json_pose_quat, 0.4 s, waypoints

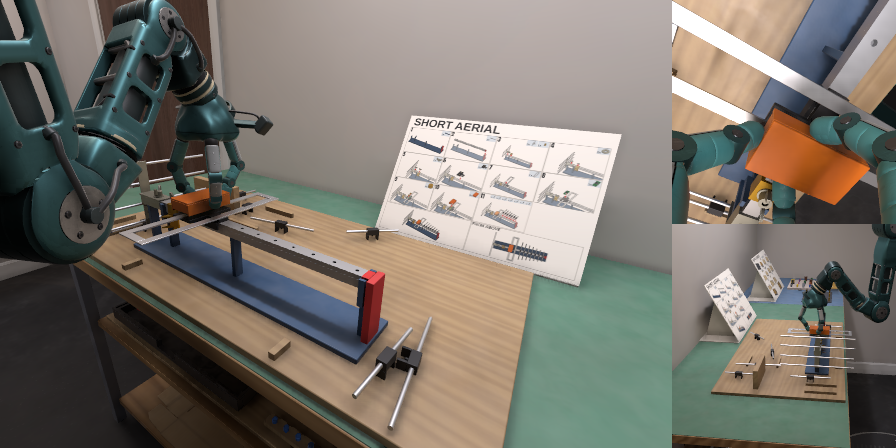R 346 107 140, -2 0 -100, -100 -2 2, 41, tips 0 -25 151, 26 15 152, -28 16 151. Base. Camera 20 -361 315, 77 51 -38, 56 -82 5
{"arm": {"position": [0.346, 0.107, 0.140], "rotation": [0.008, 0.713, -0.701, -0.008], "gripper": 0.041, "thumb": [0.000, -0.025, 0.151], "index": [0.026, 0.015, 0.152], "middle": [-0.028, 0.016, 0.151]}, "base": [0.000, 0.000, 0.000]}

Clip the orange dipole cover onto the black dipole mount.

{"arm": {"position": [0.346, 0.107, 0.134], "gripper": 0.026, "thumb": [0.000, -0.003, 0.140], "index": [-0.015, -0.002, 0.125], "middle": [0.014, -0.001, 0.125]}}
